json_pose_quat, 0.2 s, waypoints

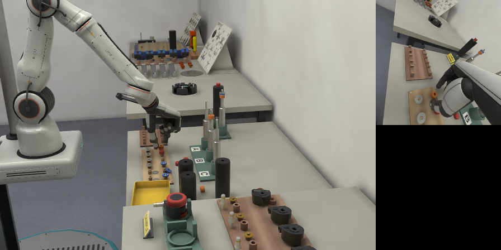R 501 78 50, -1 0 -100, 66 75 -1, 23, tips 21 36 176, 22 97 178, 9 62 106, -14 57 94, -31 56 85. Base. Camera 425 -1483 701, 11 93 -35, 99 -13 -3
{"arm": {"position": [0.501, 0.078, 0.050], "rotation": [0.003, -0.351, -0.936, 0.002], "gripper": 0.023, "thumb": [0.021, 0.036, 0.176], "index": [0.022, 0.097, 0.178], "middle": [0.009, 0.062, 0.106], "ring": [-0.014, 0.057, 0.094], "little": [-0.031, 0.056, 0.085]}, "base": [0.000, 0.000, 0.000]}

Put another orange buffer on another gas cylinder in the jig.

{"arm": {"position": [0.501, 0.078, 0.038], "rotation": [0.000, -0.352, -0.936, 0.000], "thumb": [0.021, 0.035, 0.176], "index": [0.022, 0.098, 0.178], "little": [-0.030, 0.056, 0.085]}}
